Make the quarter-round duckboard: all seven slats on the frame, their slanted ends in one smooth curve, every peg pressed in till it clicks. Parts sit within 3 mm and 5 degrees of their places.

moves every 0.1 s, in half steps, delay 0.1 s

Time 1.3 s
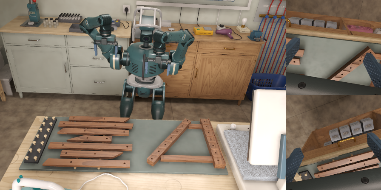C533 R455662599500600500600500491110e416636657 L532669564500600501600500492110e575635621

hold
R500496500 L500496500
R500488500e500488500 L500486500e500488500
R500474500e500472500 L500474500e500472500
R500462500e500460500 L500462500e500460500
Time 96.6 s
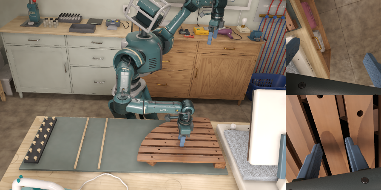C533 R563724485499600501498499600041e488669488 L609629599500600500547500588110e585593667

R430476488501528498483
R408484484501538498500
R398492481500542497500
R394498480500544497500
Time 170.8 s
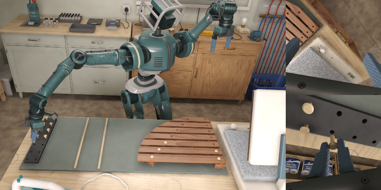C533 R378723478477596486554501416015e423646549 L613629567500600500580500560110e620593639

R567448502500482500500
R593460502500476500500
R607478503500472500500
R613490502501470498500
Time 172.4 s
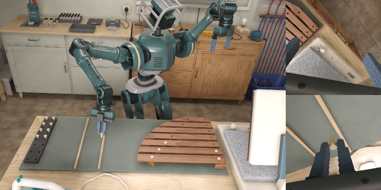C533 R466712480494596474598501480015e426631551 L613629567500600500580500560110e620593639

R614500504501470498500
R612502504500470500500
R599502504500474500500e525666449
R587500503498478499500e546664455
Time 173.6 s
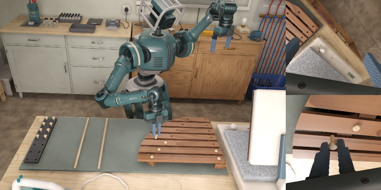C533 R534713482510596476591500541015e462688522 L613629567500600500580500560110e620593639

R612500507500472500500
R613500505500470497500
R613500505500470497500
R610502506500470500500
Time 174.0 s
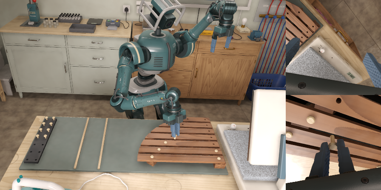C533 R558713483516597479581500559015e482690518 L613629567500600500580500560110e620593639

R610504506500470500500
R610508506498472499500
R610512506498472499500
R609516504498472499500
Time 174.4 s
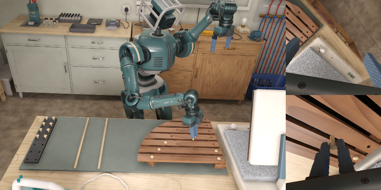C533 R582714485519597483566500575015e502687518 L613629567500600500580500560110e620593639

R602518504500474497500
R584518503500478497500
R564516502500484500500
R542512502500490500500
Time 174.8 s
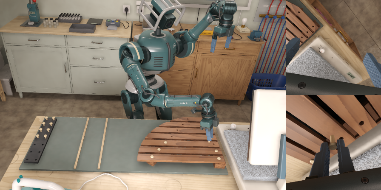C533 R602718486523597487551499586015e521682522 L613629567500600500580500560110e620593639

R524508501500494497500
R511504499
R504502498500498500500
hold
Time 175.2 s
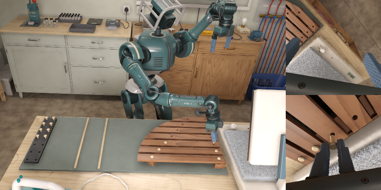C533 R606719486524596488548499588015e527680524 L613629567500600500580500560110e620593639

R500500500
R500500500
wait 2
R502502501
R502504501
R502508501
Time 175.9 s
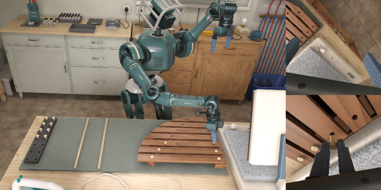C533 R607720486524596488547499588015e527680525 L613629567500600500580500560110e620593639

R500510500
R500512500
R500512500
hold
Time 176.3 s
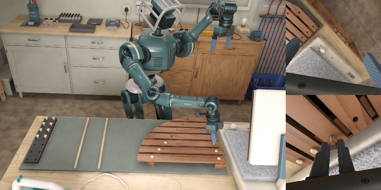C533 R607722486523596488547499588015e527680525 L613629567500600500580500560110e620593639

hold
hold
R500504500
R500510500
R500514500
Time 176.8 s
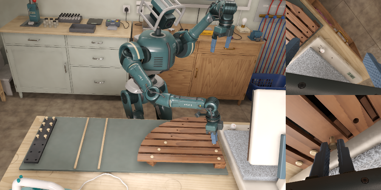C533 R607723486524596488547499588015e527681525 L613629567500600500580500560110e620593639

R500516500500500500510
hold
hold
hold
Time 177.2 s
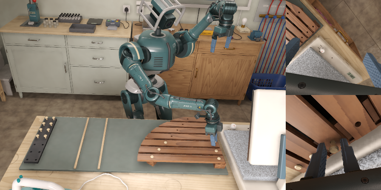C533 R607725486523596488547499588025e527682525 L613629567500600500580500560110e620593639

R499496502
R500484500
R500472497
R498476483
